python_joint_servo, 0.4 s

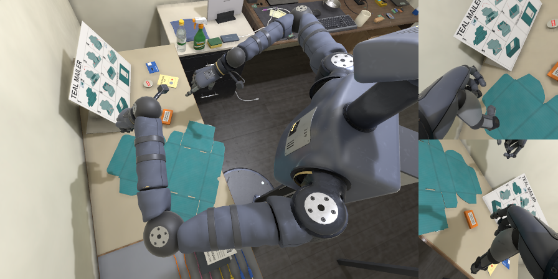R joints 73 64 -94 122 46 -39 19, 500 -188 1002, 27 -7 -96, 62 78 11, 72, tips 15 -12 123, 15 105 124, 6 44 74, -10 40 66, -22 39 59. L joints 74 32 -74 92 52 -79 54, 614 112 1056, -11 1 -99, -99 7 11, 28, tips 16 -17 106, 16 -76 107, 6 -44 74, -9 -40 66, -22 -39 59. Torso joints 797. Base. Camera 313 380 1747, 6 -44 -90, -92 -38 12
right.servo_j([1.282, 1.125, -1.637, 2.127, 0.796, -0.672, 0.338])
right.gripper.move(0.072)
right.move_thumb(0.015, -0.012, 0.123)
right.move_index(0.015, 0.105, 0.124)
right.move_middle(0.006, 0.044, 0.074)
right.move_ring(-0.010, 0.040, 0.066)
right.move_little(-0.022, 0.039, 0.059)
left.servo_j([1.299, 0.556, -1.297, 1.611, 0.910, -1.383, 0.945])
left.gripper.move(0.028)
left.move_thumb(0.016, -0.017, 0.106)
left.move_index(0.016, -0.076, 0.107)
left.move_middle(0.006, -0.044, 0.074)
left.move_ring(-0.009, -0.040, 0.066)
left.move_little(-0.022, -0.039, 0.059)
torso.move(0.797)
base.move(0.000, 0.000, 0.000)

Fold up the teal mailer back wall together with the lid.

right.servo_j([1.141, 0.885, -1.659, 2.091, 0.522, -0.692, 0.383])
right.move_index(0.015, 0.106, 0.124)
right.move_ring(-0.010, 0.040, 0.067)
left.servo_j([1.214, 0.671, -1.303, 1.570, 0.930, -1.256, 0.814])
left.move_index(0.016, -0.077, 0.107)
left.move_middle(0.006, -0.044, 0.075)
left.move_little(-0.021, -0.038, 0.060)
